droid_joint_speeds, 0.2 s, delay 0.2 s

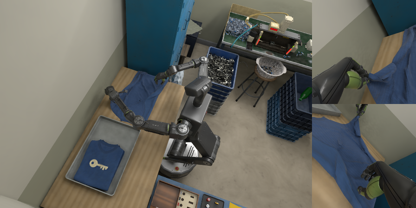R joints 72 79 -77 130 62 -58 39, 416 -272 902, 0 -1 -100, 95 31 0, 26, tips 15 26 124, 21 67 126, 4 68 126, -13 68 121, -28 70 109. L joints 86 16 -81 44 95 -45 -18, 721 71 949, 16 -12 -98, -75 63 -20, 0, tips 17 -39 125, 24 -53 126, 8 -50 127, -13 -47 122, -28 -49 109. Torso joints 371. Base. Camera 50 928 2490, 16 -52 -84, -90 -42 9

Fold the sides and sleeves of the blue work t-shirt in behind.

[0.00, 0.00, 0.00, 0.00, 0.00, 0.00, 0.00, 0.73, 0.000, 0.000, 0.000, 0.000, 0.000, 0.000, 0.000, 0.000, 0.000, 0.000, 0.000, 0.000, 0.000, 0.000, 0.000, 0.00, -0.01, 0.01, -0.02, 0.01, 0.00, -0.03, 1.00, 0.000, 0.000, 0.000, 0.000, 0.000, 0.000, 0.000, 0.000, 0.000, 0.000, 0.000, 0.000, 0.000, 0.000, 0.000, 0.000, 0.000, 0.000, 0.00]
